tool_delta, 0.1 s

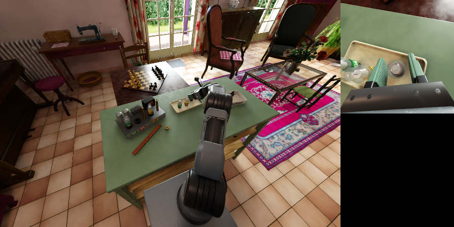R 164 595 759, -60 63 49, 62 0 78, 45. Base. Camera 652, 0 73 69, 100 0 0

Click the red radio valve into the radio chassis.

R500500500500500500460 B500500500
